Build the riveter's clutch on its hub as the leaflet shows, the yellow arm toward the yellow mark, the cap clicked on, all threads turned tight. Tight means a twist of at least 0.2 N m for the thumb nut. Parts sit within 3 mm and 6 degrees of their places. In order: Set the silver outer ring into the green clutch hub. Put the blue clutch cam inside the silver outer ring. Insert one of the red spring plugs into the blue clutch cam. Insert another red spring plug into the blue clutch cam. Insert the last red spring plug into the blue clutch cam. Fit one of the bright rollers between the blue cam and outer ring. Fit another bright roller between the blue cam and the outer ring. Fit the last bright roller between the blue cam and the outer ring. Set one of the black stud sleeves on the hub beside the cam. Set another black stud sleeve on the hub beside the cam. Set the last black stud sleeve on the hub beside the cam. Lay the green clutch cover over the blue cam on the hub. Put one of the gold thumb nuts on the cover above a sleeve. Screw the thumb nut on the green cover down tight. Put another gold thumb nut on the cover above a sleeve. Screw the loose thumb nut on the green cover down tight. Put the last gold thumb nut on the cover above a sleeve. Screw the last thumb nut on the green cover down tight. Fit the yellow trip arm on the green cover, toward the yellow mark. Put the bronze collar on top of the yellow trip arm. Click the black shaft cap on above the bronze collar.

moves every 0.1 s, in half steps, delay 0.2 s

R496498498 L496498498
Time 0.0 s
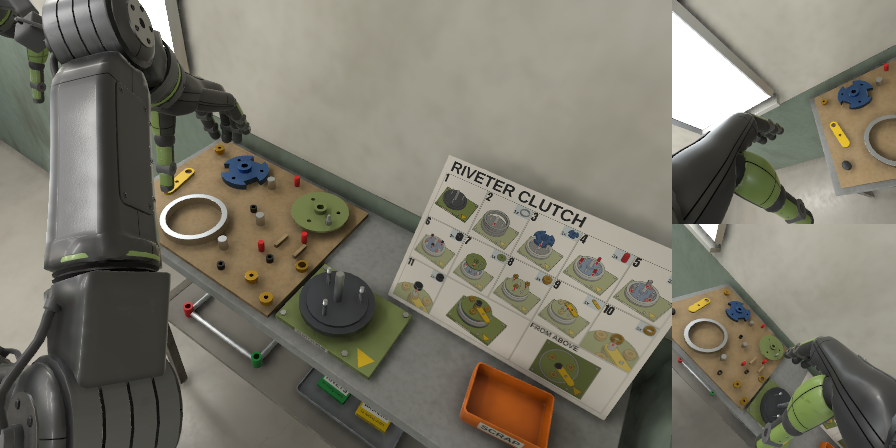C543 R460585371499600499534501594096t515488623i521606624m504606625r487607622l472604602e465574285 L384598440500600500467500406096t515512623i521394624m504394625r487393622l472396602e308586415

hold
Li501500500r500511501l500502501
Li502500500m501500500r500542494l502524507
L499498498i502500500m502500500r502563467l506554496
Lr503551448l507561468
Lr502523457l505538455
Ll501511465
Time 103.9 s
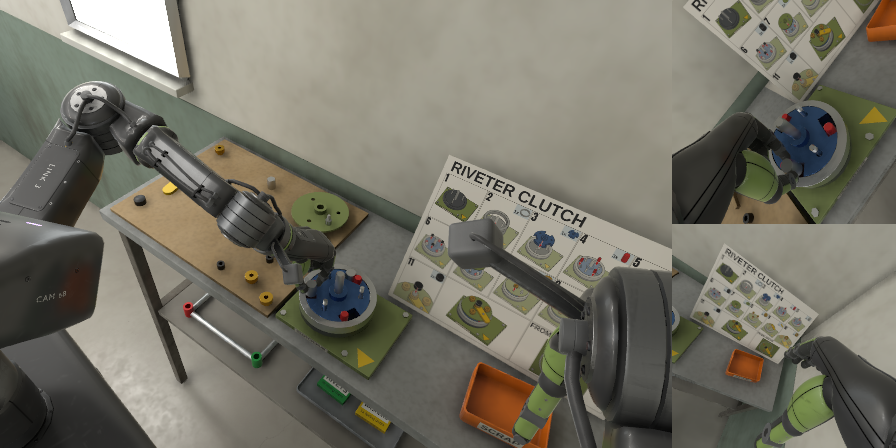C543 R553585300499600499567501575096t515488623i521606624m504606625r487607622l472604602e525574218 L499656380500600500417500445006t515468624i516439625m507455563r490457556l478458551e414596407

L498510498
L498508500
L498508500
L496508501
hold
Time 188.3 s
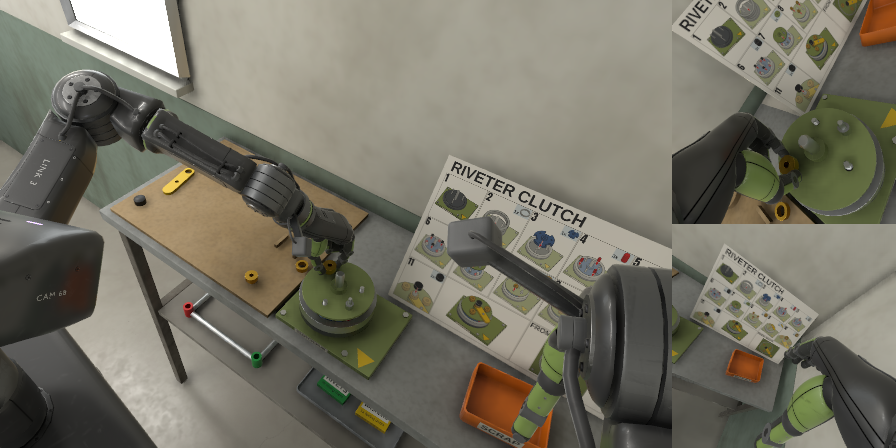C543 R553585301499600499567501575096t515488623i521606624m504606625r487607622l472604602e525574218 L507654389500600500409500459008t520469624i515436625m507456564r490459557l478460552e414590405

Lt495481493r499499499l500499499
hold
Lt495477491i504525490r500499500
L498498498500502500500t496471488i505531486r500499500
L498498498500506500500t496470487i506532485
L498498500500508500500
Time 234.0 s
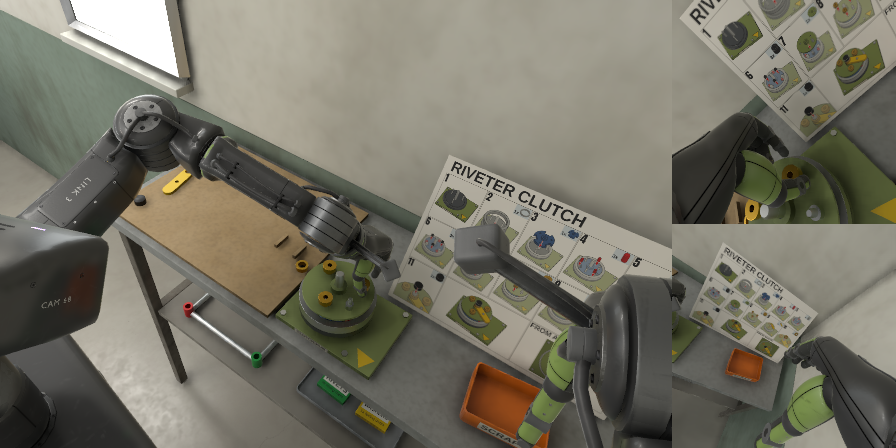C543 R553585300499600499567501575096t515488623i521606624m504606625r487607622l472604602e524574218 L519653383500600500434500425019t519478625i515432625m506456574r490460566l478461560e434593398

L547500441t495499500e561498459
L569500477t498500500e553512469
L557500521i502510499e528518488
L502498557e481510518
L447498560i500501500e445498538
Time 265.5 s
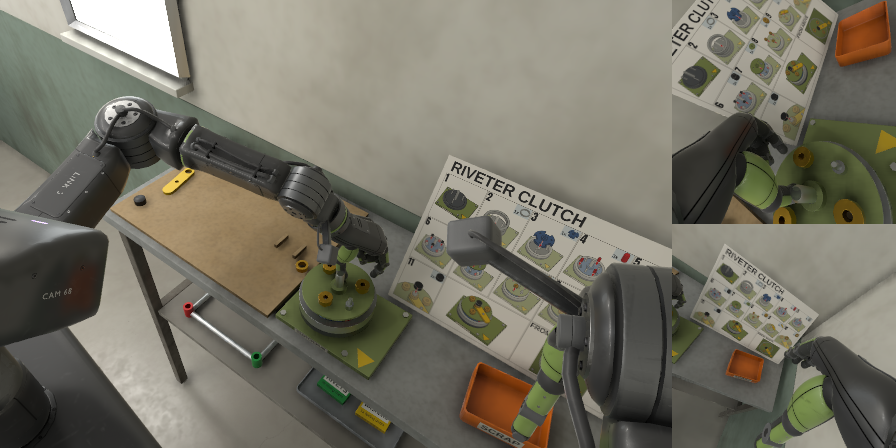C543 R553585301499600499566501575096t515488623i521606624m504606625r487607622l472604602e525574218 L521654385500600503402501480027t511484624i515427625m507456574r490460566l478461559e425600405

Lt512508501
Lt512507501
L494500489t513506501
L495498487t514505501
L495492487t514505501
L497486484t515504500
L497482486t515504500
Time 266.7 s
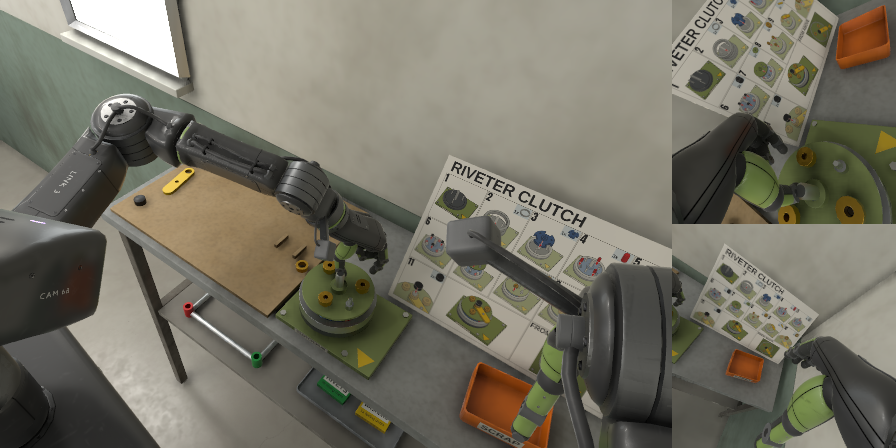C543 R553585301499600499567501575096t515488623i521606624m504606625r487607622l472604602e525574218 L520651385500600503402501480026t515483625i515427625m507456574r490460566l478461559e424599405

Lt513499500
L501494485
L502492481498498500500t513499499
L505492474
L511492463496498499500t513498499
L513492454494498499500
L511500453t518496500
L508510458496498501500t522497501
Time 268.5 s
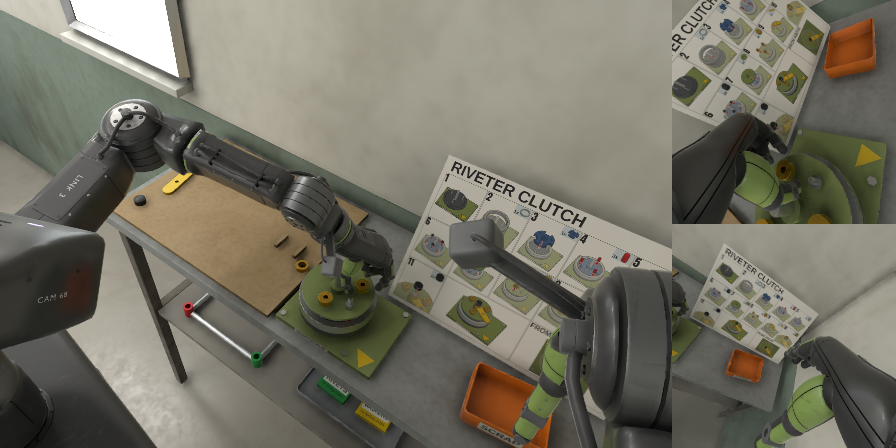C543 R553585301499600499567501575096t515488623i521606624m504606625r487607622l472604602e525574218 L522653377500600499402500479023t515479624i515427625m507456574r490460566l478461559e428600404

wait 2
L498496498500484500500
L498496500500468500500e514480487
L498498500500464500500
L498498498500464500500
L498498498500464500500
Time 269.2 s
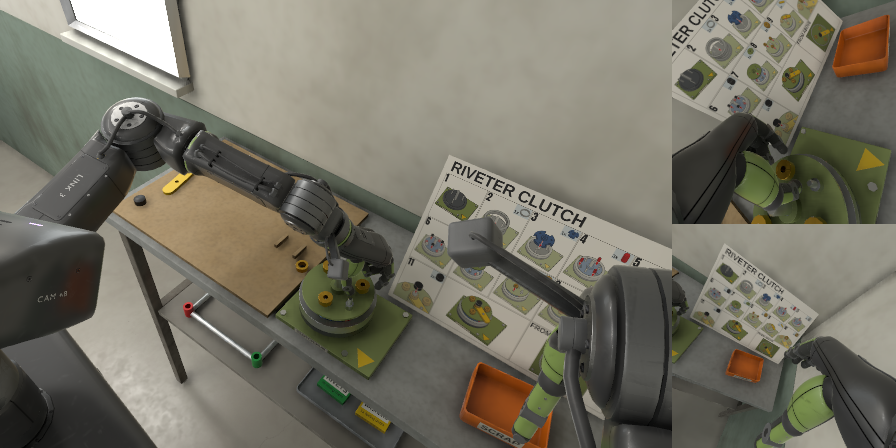C543 R553585301499600499567501575096t515488623i521606624m504606625r487607622l472604602e525574218 L522653378500600499407500464023t515479624i515427625m507456574r490460566l478461559e430597402

L496498501500464500500
L496498501500464500500e524482479
L498498500502464502500
L498496500502464502500
L498498498500464500500
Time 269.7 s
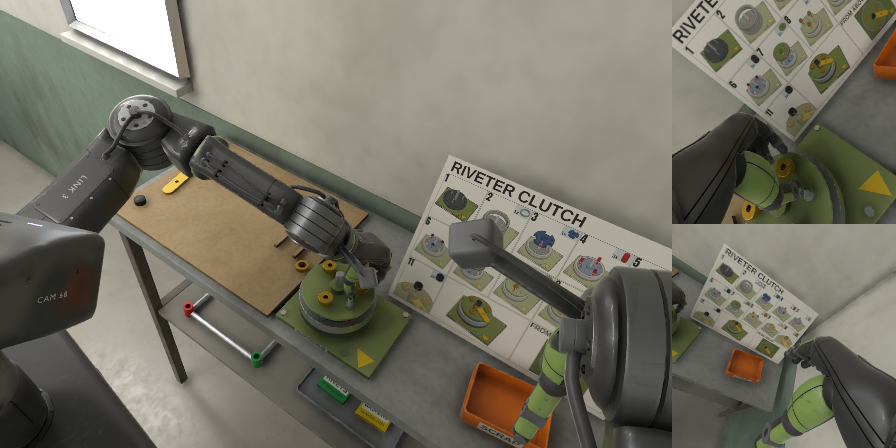C543 R553585301499600499567501575096t515488623i521606624m504606625r487607622l472604602e525574218 L522653378500600499424500435023t515479624i515427625m507456574r490460566l478461559e437593396

L498498498500464500500
L496498499500464500500
L496498499500464500500
L498498500500464500500e527492472
L498498500500464500500
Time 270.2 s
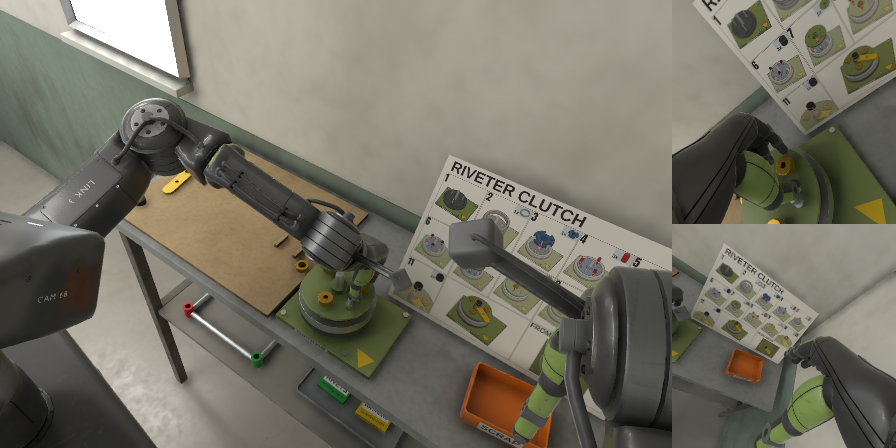C543 R553585300499600499567501575096t515488623i521606624m504606625r487607622l472604602e525574218 L522653377500600499451500413022t515479624i515427625m507456574r490460566l478461559e443592391

L498496500502464500500
L498498498500466500500
L496500499500468502500e525514483
L496498501500480502500
hold
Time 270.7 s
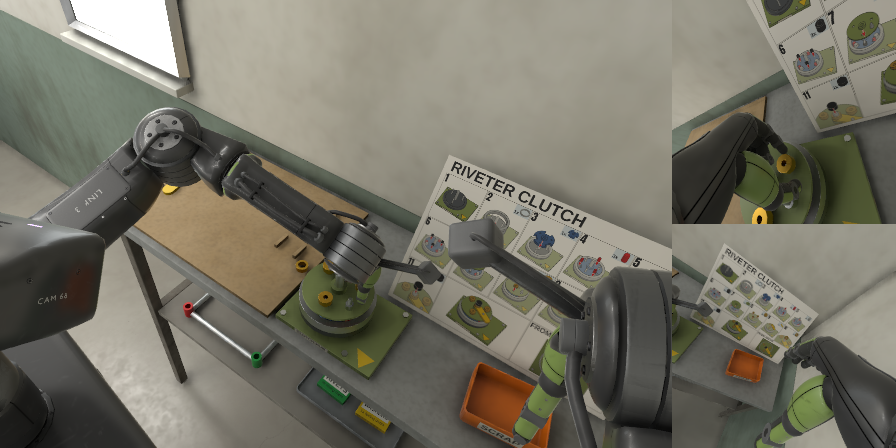C543 R553585300499600499567501575096t515488623i521606624m504606625r487607622l472604602e525574218 L522653377500600499484499401022t515479624i515427625m507456574r490460566l478461559e450593385

hold
hold
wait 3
L498500500
hold
L498498498
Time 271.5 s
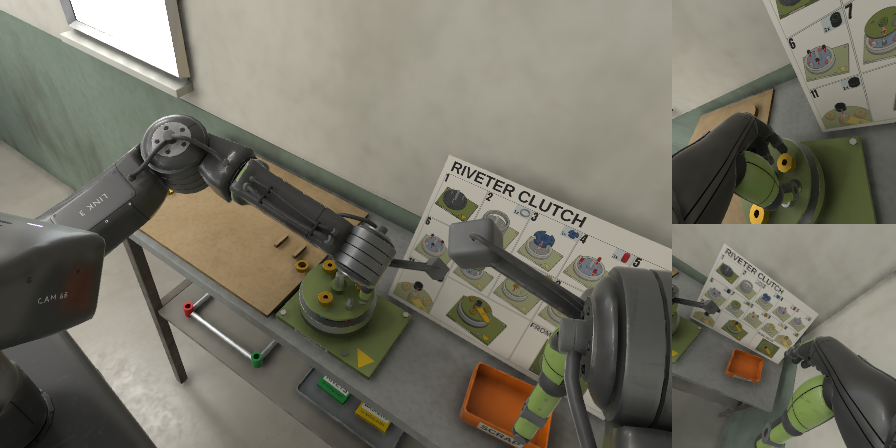C543 R553585300499600499567501575096t515488623i521606624m504606625r487607622l472604602e525574218 L522653377500600499489499401022t515479624i515427625m507456574r490460566l478461559e451593384

hold
Lt500495500i500504500
hold
Li500501500e503512504
L498498500500502498500t500496500i500499500
Lt500496500
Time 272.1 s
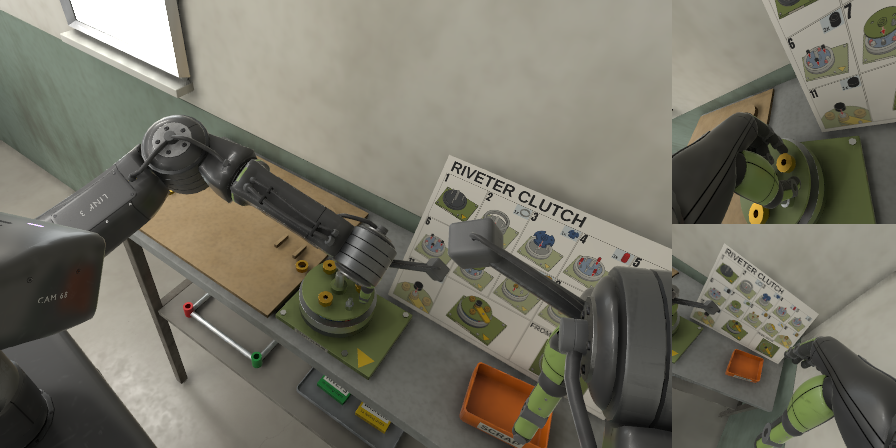C543 R553585300499600499567501575096t515488623i521606624m504606625r487607622l472604602e525574218 L522653377500600500489499401017t515474624i515428625m507456574r490460566l478461559e451594385

L496498499500504500500t500496500
L496498499500506500500t500496500
L498496500500510500500t500497500
L498496500500516500500t500497500
L498498500500520500500t500497500e487510517
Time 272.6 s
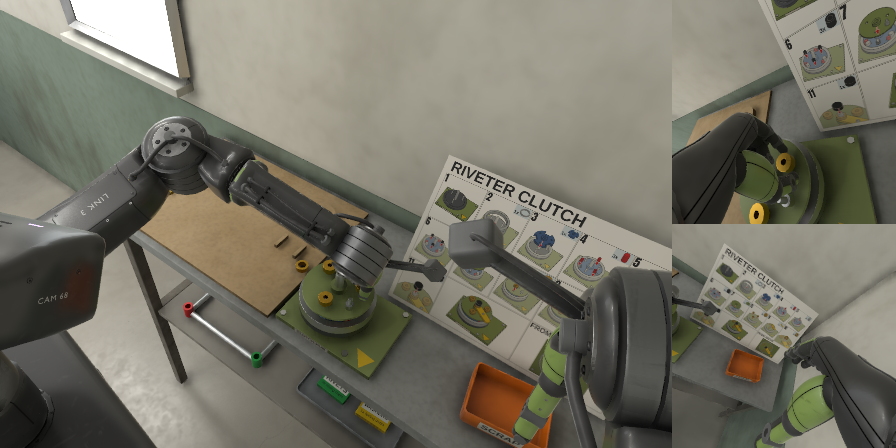C543 R553585300499600499567501575096t515488623i521606624m504606625r487607622l472604602e525574218 L522653377500600499484499401012t515469624i515427625m507456574r490460566l478461559e450595386

L496498501500522500500t500497500
L496498501500522498500t500497500
L498498500500522498500t500497500
L498498498500522500500t500496500
L498498498500522500500t500498499i500504500
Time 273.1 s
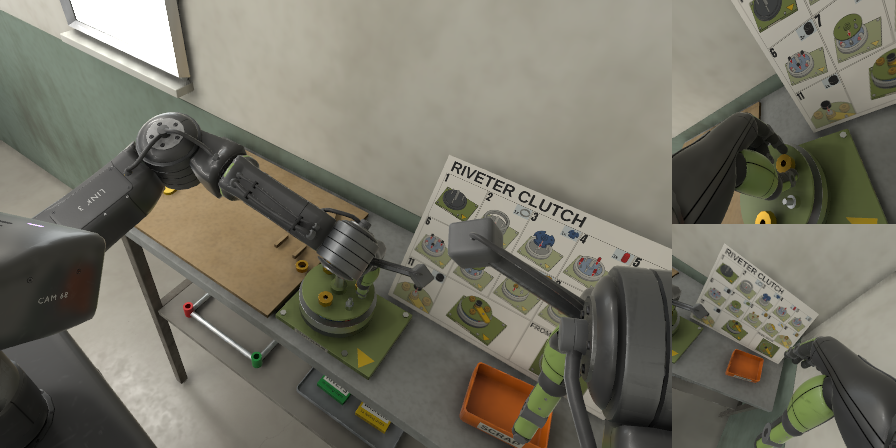C543 R553585301499600499567501575096t515488623i521606624m504606625r487607622l472604602e525574218 L522653377500600499464500407009t516466625i515427625m507456574r490460566l478461559e446596391

L498498500500522500500t500492497i501510498m500500498r500500498l501500498
L498498502500524500500t501485494i502517496m500500497r500500497
L496498503500522498500t501484494i502515496m500500497l501499497
L496498501500522498500t501487495i501510497m500500497r500500497
L496496501500522500500t500485494i501512497m500500497r500500497l501500498
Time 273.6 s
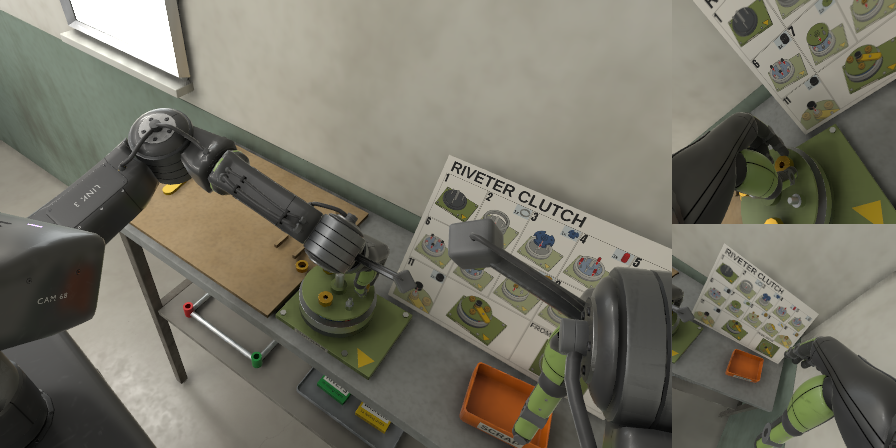C543 R553585300499600499567501575096t515488623i521606624m504606625r487607622l472604602e525574218 L522653377500600499445500417003t516463624i516433625m507456571r490460564l479461557e442597394

L498496502500522500500t500483493i502514496m500500497l500500498
L498498502500522500500i502515496m500500497r500500497l500500498
L498496502500522498500t499481493i502516495m500500497l500500498
L498496502500522498500m500500497r500499497l500499498e486500509
L498498502500522500500m500500497l500499498
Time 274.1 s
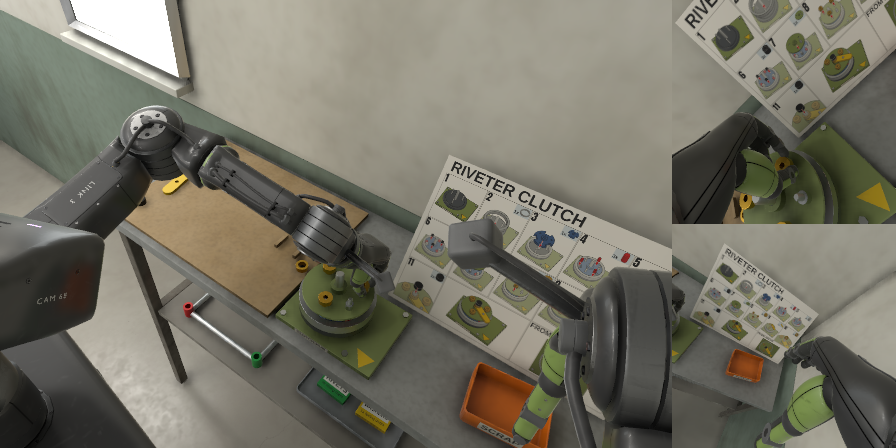C543 R553585300499600499567501575096t515488623i521606624m504606625r487607622l472604602e525574218 L522653377500600500428500431002t518462623i515434624m507456567r490460560l479460554e438599398

L497498505500522500500t499481492i502515495r500499498l500499498
L495496507500520500500t500480492i502513496m500499498r500499498
L495496507500512500500l500499499
Lt499481492r500499499
Lr500498499
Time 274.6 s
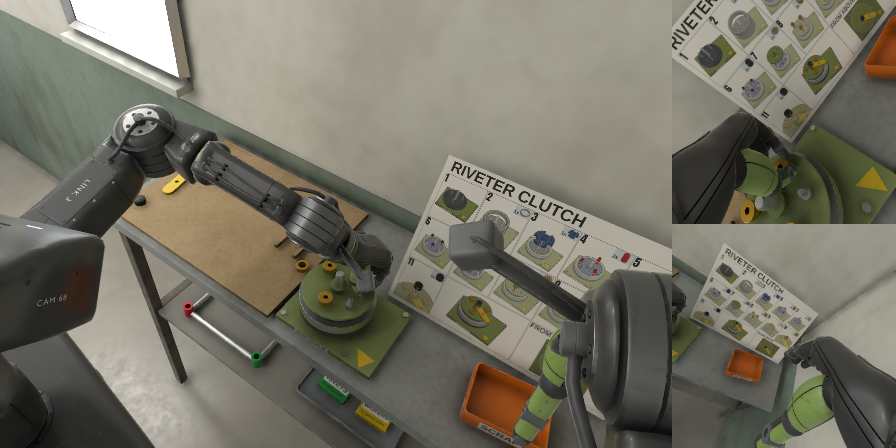C543 R553585300499600499567501575096t515488623i521606624m504606625r487607622l472604602e525574218 L522653376500600499416499445000t518460623i516438624m507455563r490458556l478459551e434600400

hold
Lt499478490i502516494
L498498509500502500500t500472486i503522491
L498498509500504500500t501471485i504523490
L498496509500506500500t500471485i504524490
L496496511502508500500t500474486i504523489
L493500508500510500500t499481489
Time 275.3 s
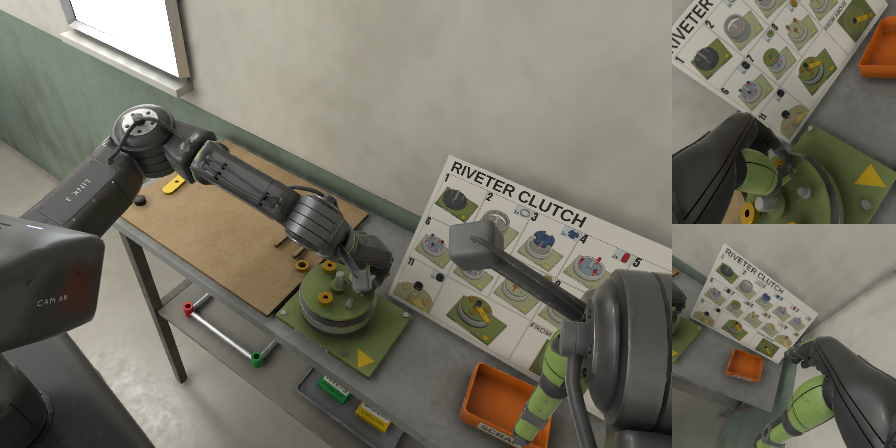C543 R553585300499600499567501575096t515488623i521606624m504606625r487607622l472604602e525574218 L523653376500600499414500448000t520450620i518441623m507455563r490457556l478458551e433600401

L495500505500510500500t493508504i494495502m499501512r500503510l501503509
L497500505500512500500t494507503i497497501m499501511l501503508
L495500505500512500500t496494497i500510496m500500506r500502506l501501505
L493502506500512500500t493506503i499502501m500500503r500500503l500500502
L493502506500512500500i499499502
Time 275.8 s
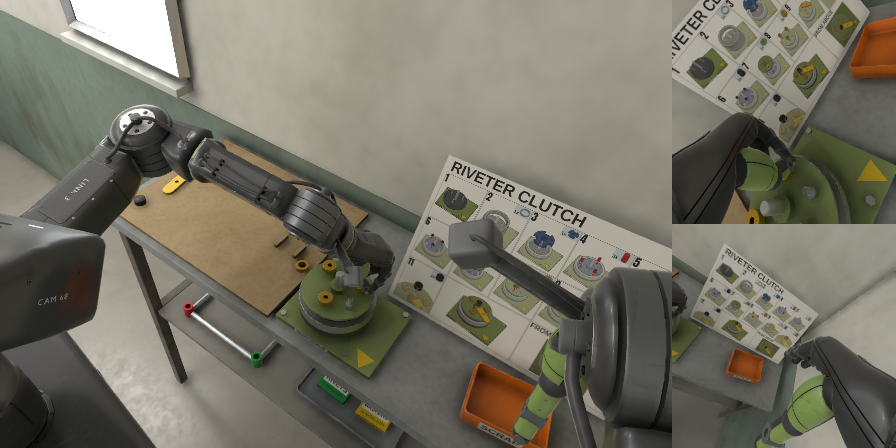C543 R553585300499600499567501575096t515488623i521606624m504606625r487607622l472604602e525574218 L523653377500600500409500459000t522451621i516438625m506457573r490460564l479461558e431601402

L495502505500512500500t494502501i500504499m500500501r500500501
L495502505500512502500t496486493i504521491m500500497r500500497l500500498
L493502506500514502500t498475486i506531484l501500497e495500503
L495502505500510500500m500500497
L495502505500504500500m500500497r500500497l501499497
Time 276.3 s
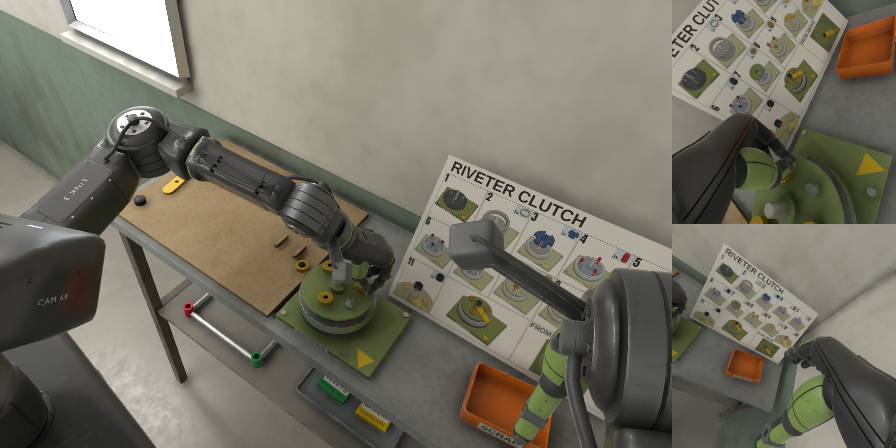C543 R553585300499600499567501575096t515488623i521606624m504606625r487607622l472604602e525574218 L523653377500600500404500470000t522449621i517442624m506457572r490460564l479461558e430603404

Lt493509503i499500500m500500503r500500503l500500503
Lt494497498i502512496m500500502r499500502l500500502
L496498501500500500500t496485491i505523489m500500499r499499499l500500499
L496498501t497480488i505528486r500500497
Lm500500497r500500497
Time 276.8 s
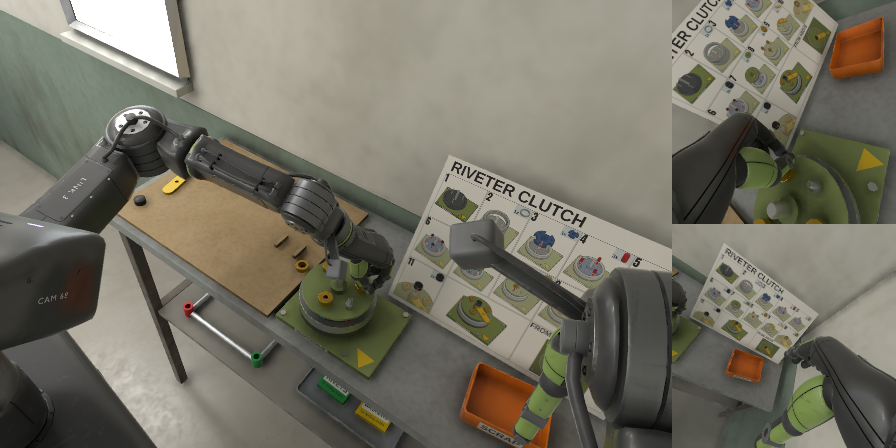C543 R553585300499600499567501575096t515488623i521606624m504606625r487607622l472604602e525574218 L523653377501600500403501474000t522446620i516442624m506456572r490460564l479461558e429603404

Lt497482489m500500497r500500497l501499498
Li505526487m500500497l500499498
Lt497485490i504524488
Lt495500497i502513495m500500501r500500501l501501501
Lt492523503i499494501m500502504r500502503l500500503
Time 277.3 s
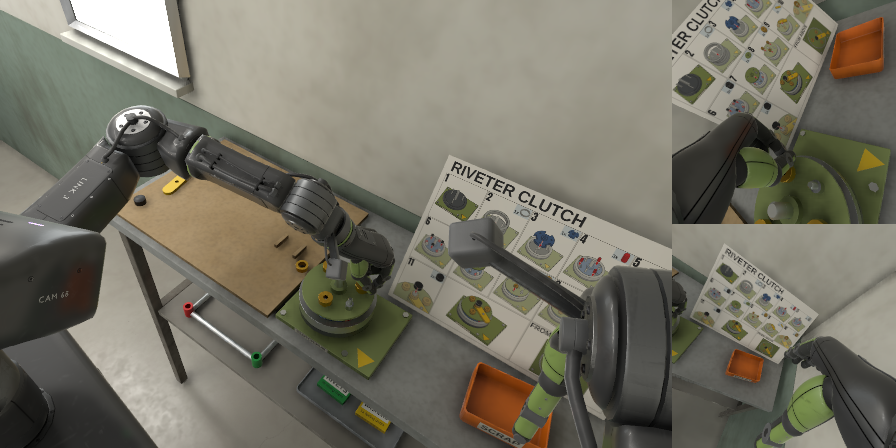C543 R553585300499600499567501575096t515488623i521606624m504606625r487607622l472604602e525574218 L523653377501600500403501475000t524445619i516443624m507456567r490459559l479460554e429603404

Lt492534504i498483502m500502505r500500506l500500504
Lt494531504i498482502r500500505l500500503
Lt493529504m500500502l500500502
Lt496513501i499496501
Lt498502500m500499501l500501501
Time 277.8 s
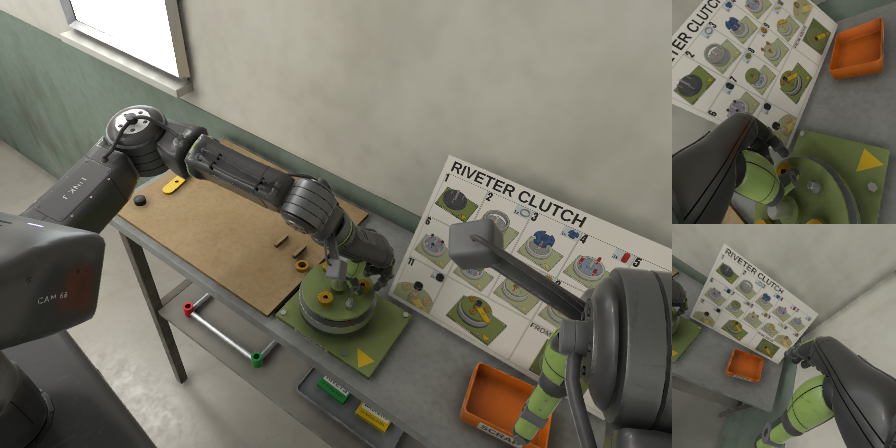C543 R553585300499600499567501575096t515488623i521606624m504606625r487607622l472604602e525574218 L523653377501600500403501474019t518476623i514427626m507458572r490460565l479460558e429603404

Lt500497500i500501500m500499501
Lt500496500
Lm500499501l501500501
Lt500498501
hold
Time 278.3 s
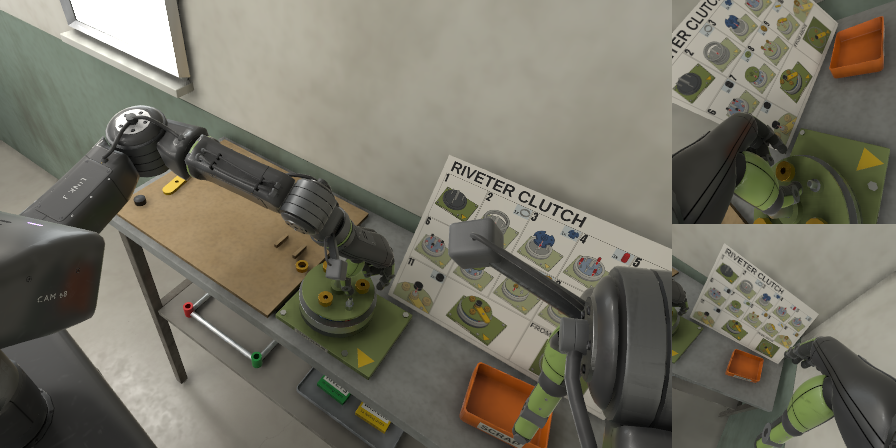C543 R553585300499600499567501575096t515488623i521606624m504606625r487607622l472604602e525574218 L523653377501600500403501474024t515480624i514425626m507457574r490460566l479461560e429603404

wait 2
L495502507500484500500
L493504514500468500500
L494502509500464500500
L495500503500464500500
L496498499502464500500
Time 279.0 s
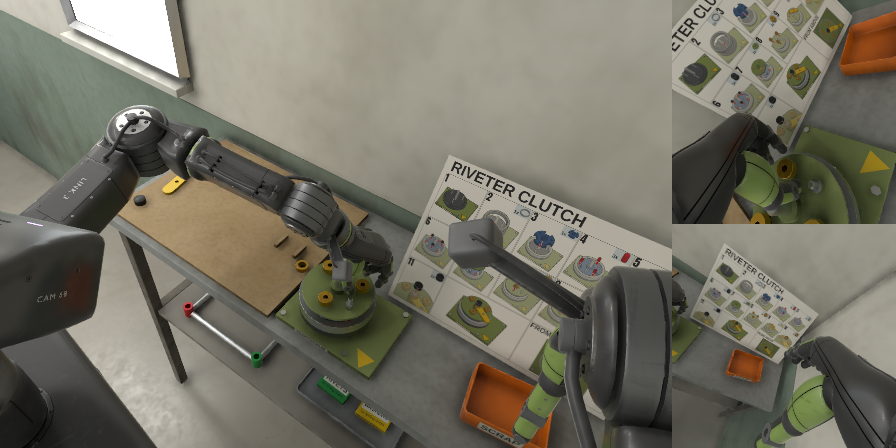C543 R553585301499600499567501575096t515488623i521606624m504606625r487607622l472604602e525574218 L522654379501600500409500460023t515479624i514425626m507457574r490460566l479461560e431602403

L498498500502464500500e525482481
L498498500500464500500
L498496500500464500500
L498498500500464502500
L498498498500464502500
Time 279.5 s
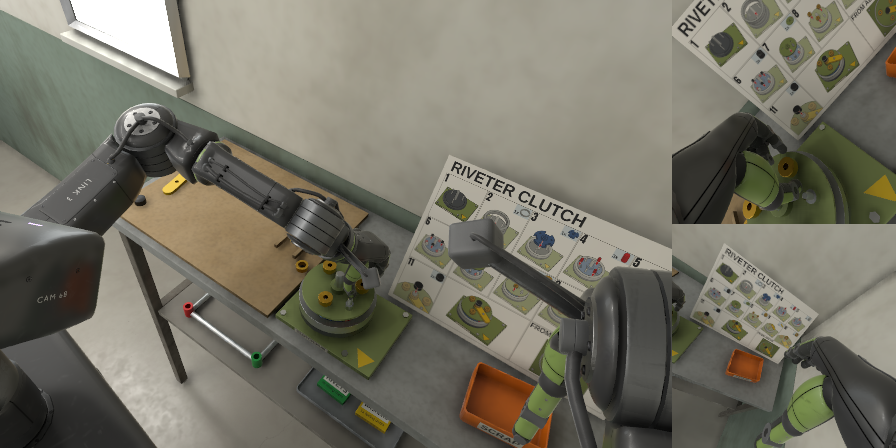C543 R553585300499600499567501575096t515488623i521606624m504606625r487607622l472604602e525574218 L522654379501600500430501428023t515479624i514425626m507457574r490460566l479461560e437598398

L498498498500464500500
L496498501500464500500
L496498501500464500500
L498498498500464500500e527492474
L498498498500464500500
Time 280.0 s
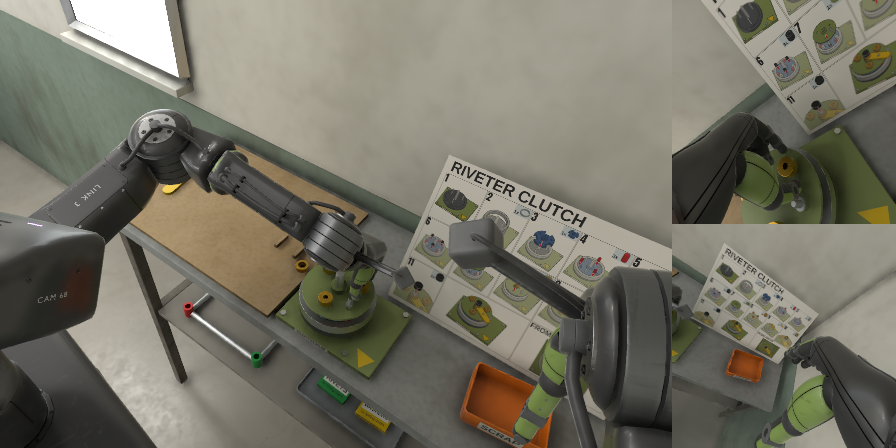C543 R553585300499600499567501575096t515488623i521606624m504606625r487607622l472604602e525574218 L522654379500600500459500409023t515479624i514425626m507457574r490460566l479461560e444598393

L498496500502468500500
L496498501500480500500
hold
hold
hold
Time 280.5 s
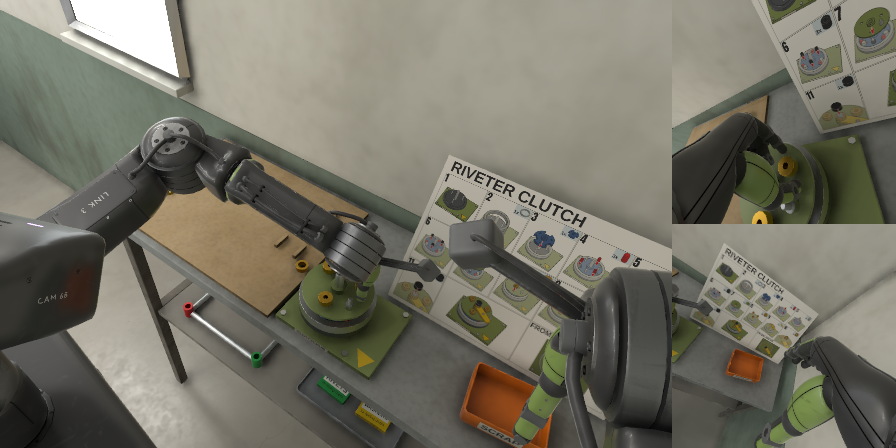C543 R553585300499600499567501575096t515488623i521606624m504606625r487607622l472604602e525574218 L522654379500600500481500402023t515479624i514425626m507457574r490460566l479461560e449597389

L498498498
Lt500495500i500509500
hold
L498498500500502500500i501510500
Lt500496500i501509500
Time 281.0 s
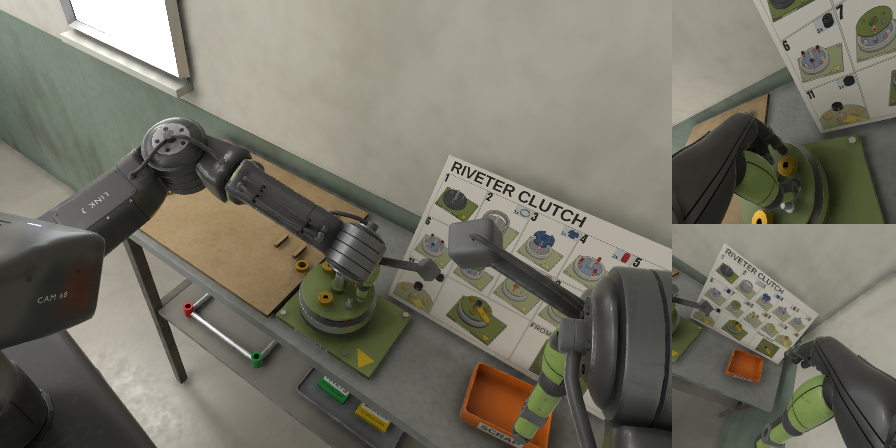C543 R553585300499600499567501575096t515488623i521606624m504606625r487607622l472604602e525574218 L522654379500600500481500402015t515475624i514433627m507457574r490460566l479461560e449597389

L496498501500502500500t500496500i501509500
L498498498500504500500t500496500i500503499
L497498496500510500500t500498500
L497498496500514500500t500493498i502515496r500500499l500500499
L498498498500518500500t501486496i504525493m500500497r500500497l500500497
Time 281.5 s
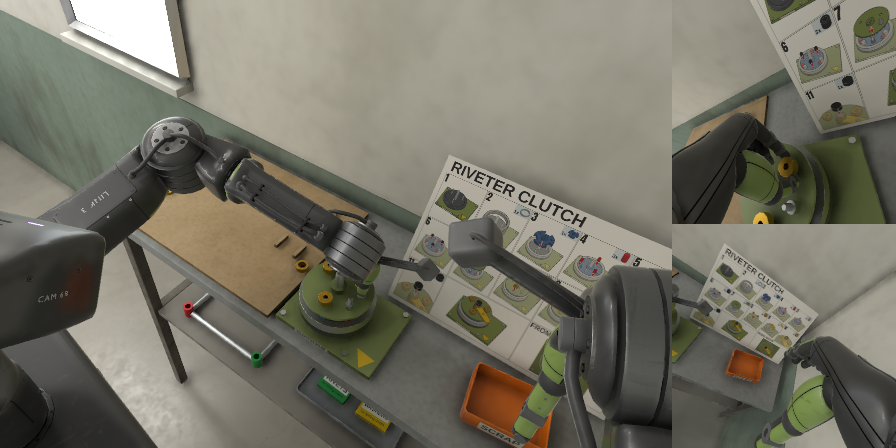C543 R553585301499600499567501575096t515488623i521606624m504606625r487607622l472604602e525574218 L522654379500600500476500403011t515472625i515435627m507457574r490460566l479461560e448597389

L498498498500522500500t501480493i505531489
L498498498500522498500m500500497r500500497l501500497
L497498496500524498500t500479493m500500497r500500497l501499498
L499498494500520500500m500500497l501499498
L498498498500498500500t497479493i503528488m500500497r500500497l500500498
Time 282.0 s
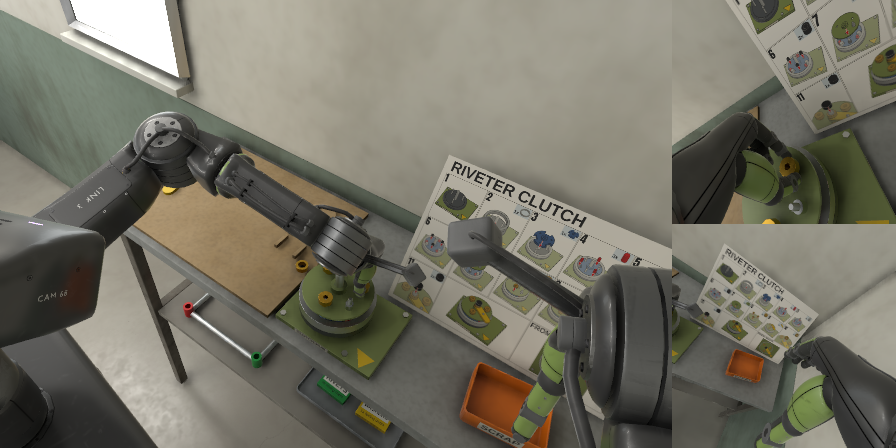C543 R553585301499600499567501575096t515488623i521606624m504606625r487607622l472604602e525574218 L522654380500600501457501410009t519471624i517438627m507457570r490460561l479460556e444597393

hold
Lm500500497r500499497l500500498
L498498498
hold
Lt497478492i504528488m500499498r499499499l500499498
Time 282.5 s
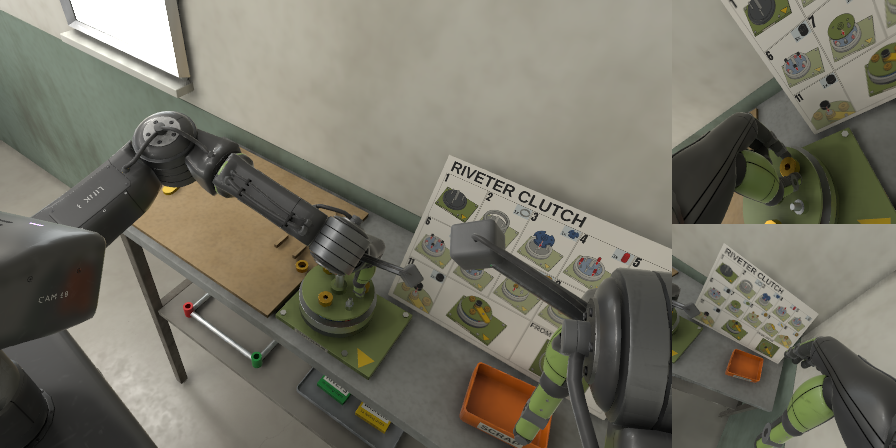C543 R553585300499600499567501575096t515488623i521606624m504606625r487607622l472604602e525574218 L522654380500600501460501408009t518472624i516439627m507456566r491460558l479460553e444598393

L498498498500504500500t499468487i507537481l500499499
L498498498500506500500t499467486i507538480m500499498r499499499l500499499
L498498498500508500500r500499499l500499499
L498498498500510500500
L498498498500512498500r500499499
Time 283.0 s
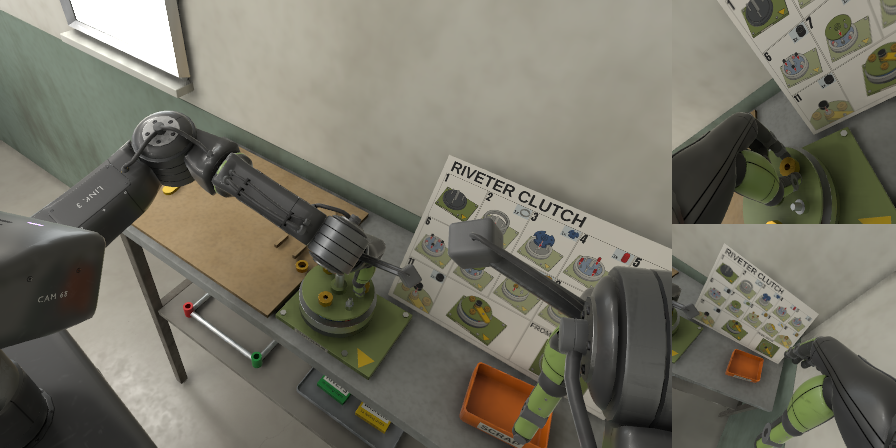C543 R553585300499600499567501575096t515488623i521606624m504606625r487607622l472604602e525574218 L522654380500600501456501410009t519471624i515439627m507455563r490458556l478458551e444598393

L498498498500512498500t498468486r500499499
L498498498498514500500
L498498498498516500500
L498498498500514500500
L498498498500514500500t495468487i508539480
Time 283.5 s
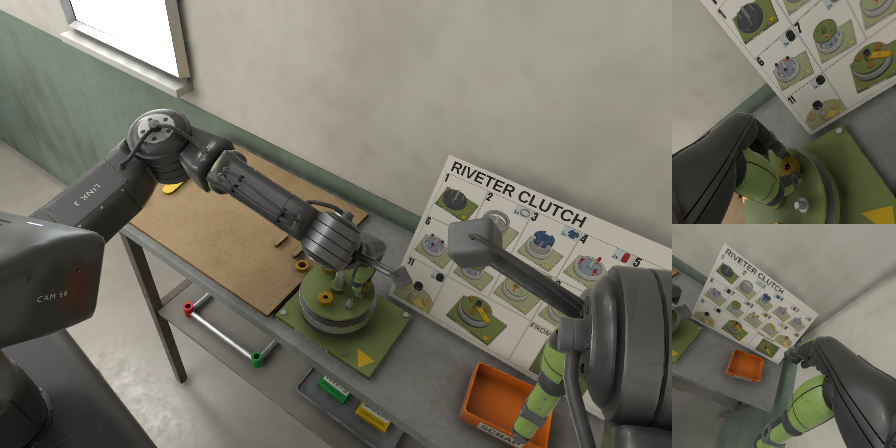C543 R553585301499600499567501575096t515488623i521606624m504606625r487607622l472604602e525574218 L522654380500600500446501416009t520471624i515439627m507455563r490457556l478458551e441598396

L498498498500512498500
L498498498500498500500
hold
L498498498500498500500t494468486i508539479
hold
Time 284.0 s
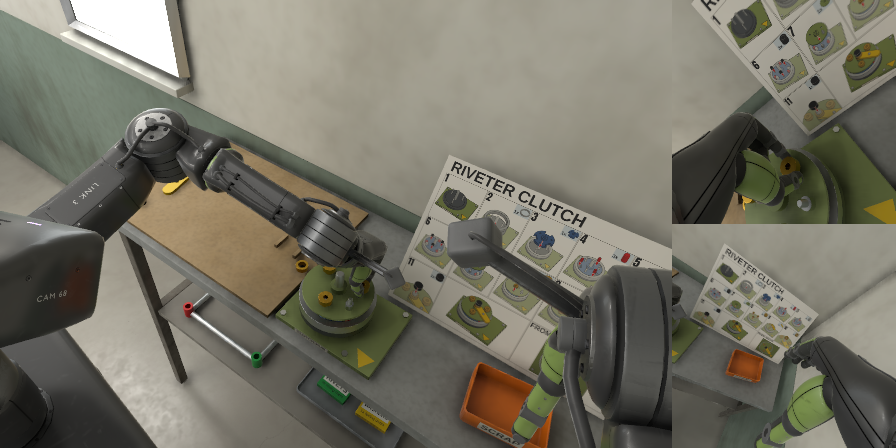C543 R553585300499600499567501575096t515488623i521606624m504606625r487607622l472604602e525574218 L522654380500600501444501417009t520471624i515439627m507455563r490457556l478458551e441599396

hold
L498498500500504500500t493468486
L498498500500508500500
L496498499500508500500
L496498499500510500500
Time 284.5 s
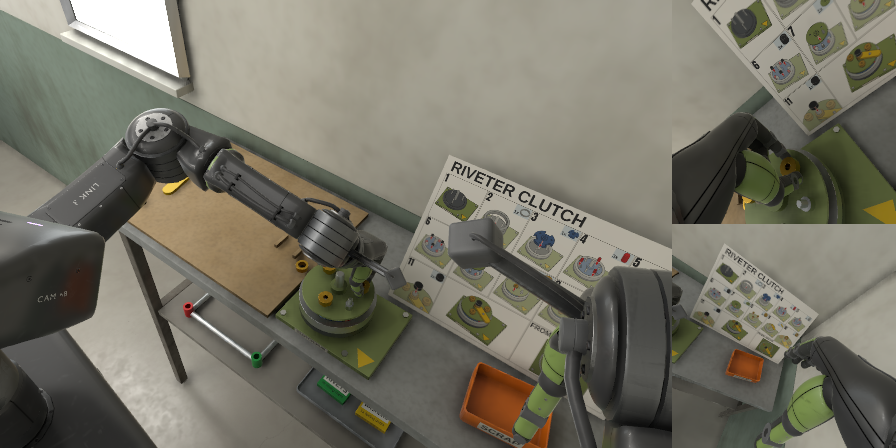C543 R553585300499600499567501575096t515488623i521606624m504606625r487607622l472604602e525574218 L522654380500600501442501419009t520472624i515439627m507455563r490457556l478458551e440599396

L498498498500512500500
L498498498500514500500
L496498499500498500500t492468486
hold
hold
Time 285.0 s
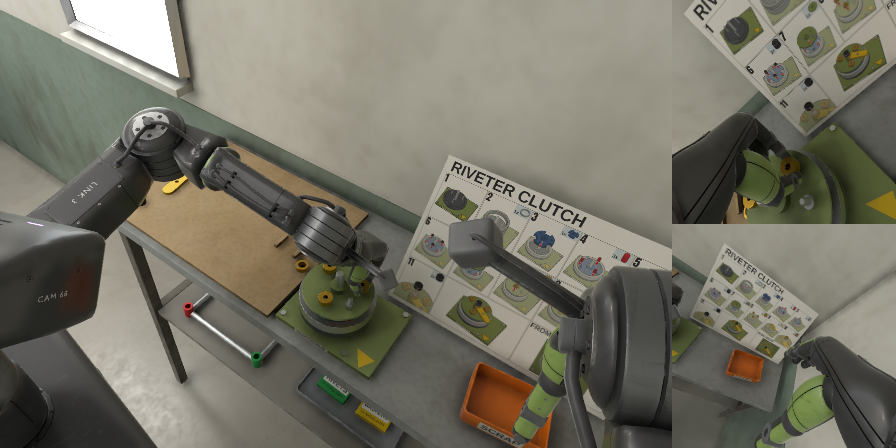C543 R553585301499600499567501575096t515488623i521606624m504606625r487607622l472604602e525574218 L522654380500600502438501422009t520471624i515439627m507455563r490457556l478458551e439599397

hold
hold
L496498501500500500500t497479493i505528489
Lt498495499i501507498
Lt500501500i500498500
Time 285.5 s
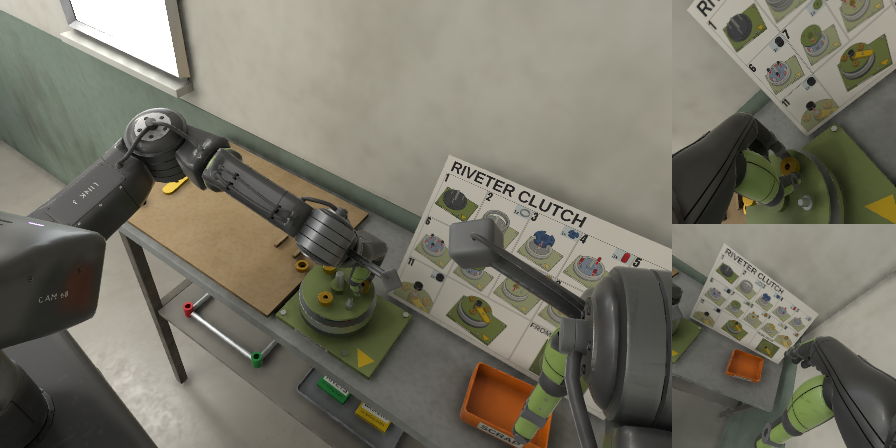C543 R553585300499600499567501575096t515488623i521606624m504606625r487607622l472604602e525574218 L522654380500600502439501420010t520472624i515439627m507455563r490457556l478458551e440599397

Lt500503500i500497500
Lt498506500i499492499m500500501r500500501l500500501
L498496500t496510500i499489498m500502504r500501504l500502504
L498486500t496506500i500493498m500501507r500503505l500501503
L498472500t497499500i500498499m499500505r500502506l501502505
L498456500t498495500i500502500m499500506r500500504l501500503
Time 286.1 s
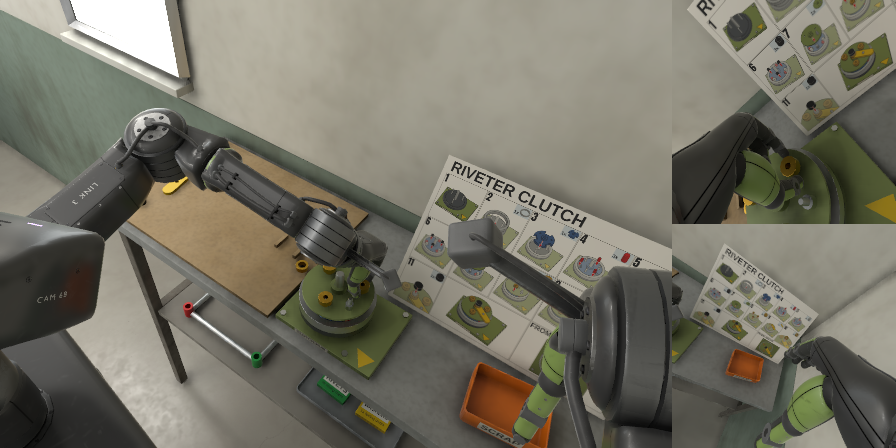C543 R553585301499600499567501575096t515488623i521606624m504606625r487607622l472604602e525574218 L522654380500600502439501421022t518480624i514429626m507456566r490458558l478459553e439599397

L496448501t499496500i500502500m500500505r500500504l500500503
L496458501m500501503r500500502l500500502
L498472500m500500502r500500502
L498486498r500500502l500500501
Ll500500501
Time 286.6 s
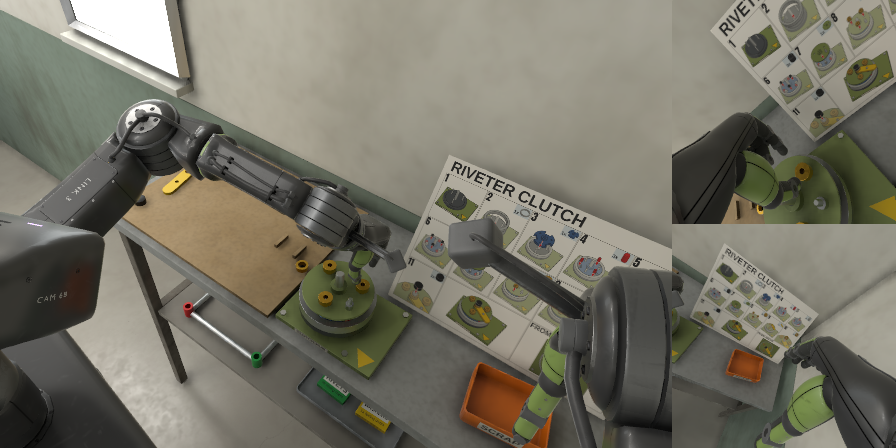C543 R553585300499600499567501575096t515488623i521606624m504606625r487607622l472604602e525574218 L522643380500600502439501421018t515477624i515429625m506457573r490460565l478460558e438594396

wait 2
Lt500501501i500499501
Lt500508502i500490502
Lt500521502i500481502
Lt500528499i500472498
Lt500527496i500476496l501501501
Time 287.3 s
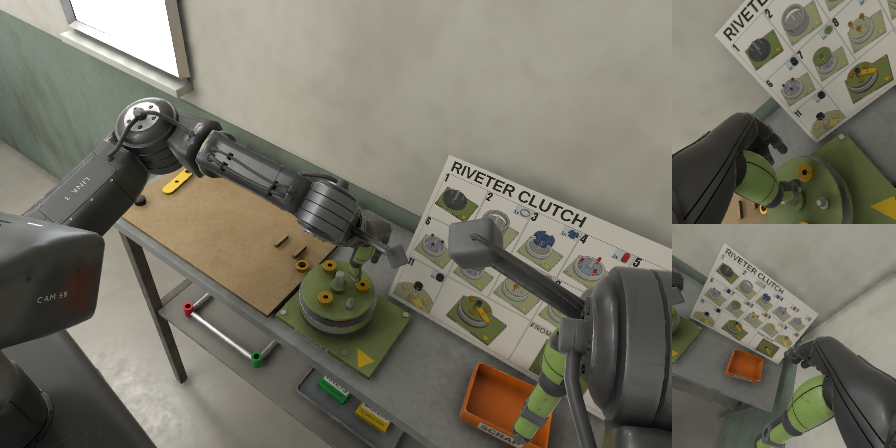C543 R553585300499600499567501575096t515488623i521606624m504606625r487607622l472604602e525574218 L522642380500600502439501421033t515486626i515419627m506457574r490460566l478460559e438594396

hold
Lt500508498
hold
hold
hold
L484500510500506500500t500496501i500503501e482496510
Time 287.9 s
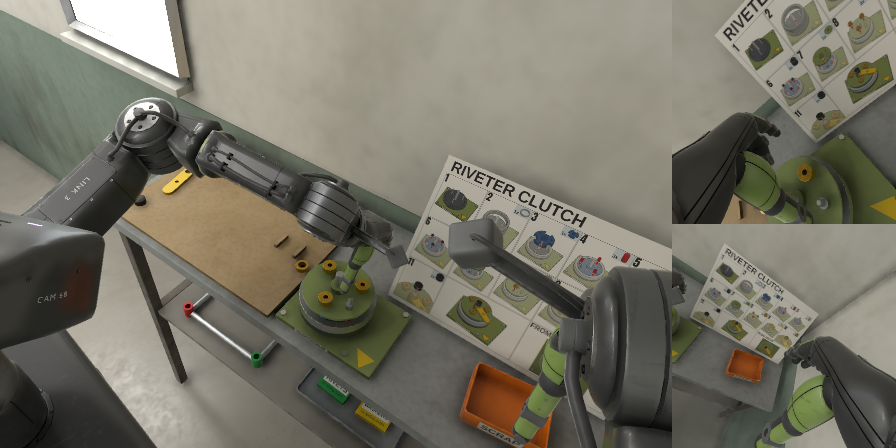C543 R553585300499600499567501575096t515488623i521606624m504606625r487607622l472604602e525574218 L522642380500600502439501421071t515512623i515395623m506457574r490460566l479461560e438594396

L468504523500510500500t500484501i500518498
L451508537502516500500t500484499i500518496
L435514548502522502500t500487496i500515490
L424516557502526502500t500490490i501512485
L419516560502528502500t501489484i502511488e394520541
